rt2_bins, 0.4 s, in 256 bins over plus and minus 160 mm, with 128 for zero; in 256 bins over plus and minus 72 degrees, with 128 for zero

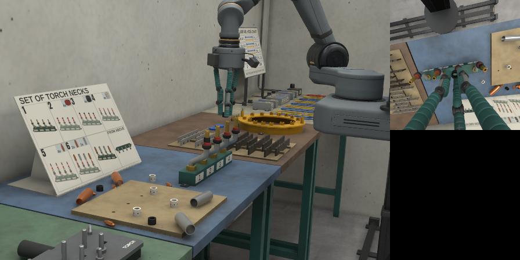R 440 95 203, 1 0 -100, -53 85 0, 18. Base. Camera -117 1579 475, 40 -89 -21, -91 -41 3

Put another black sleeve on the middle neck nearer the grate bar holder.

0 141 78 127 129 128 118 228 128 128 128
